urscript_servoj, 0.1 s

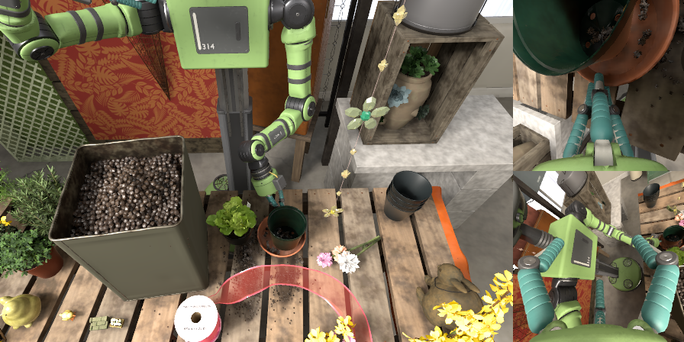R joints 97 46 -43 94 -30 94 -29, 328 -103 644, -35 80 -48, 93 37 -5, 102. L joints 9 10 -37 98 -21 -93 59, 462 170 30, 42 39 -82, 47 -87 -18, 10. Torso joints 890. Camera 970 96 867, -63 0 -78, 1 100 -2
servoj([1.6883, 0.7964, -0.7543, 1.6468, -0.5265, 1.6380, -0.4997]) # right
rq_move(0) # right
servoj([0.1656, 0.1700, -0.6444, 1.7183, -0.3717, -1.6259, 1.0364]) # left
rq_move(231) # left
set_torso([0.890])

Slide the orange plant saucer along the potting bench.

servoj([1.6879, 0.7965, -0.7542, 1.6447, -0.5264, 1.6396, -0.5010]) # right
servoj([0.1636, 0.1679, -0.6477, 1.7141, -0.3749, -1.6234, 1.0402]) # left
rq_move(255) # left
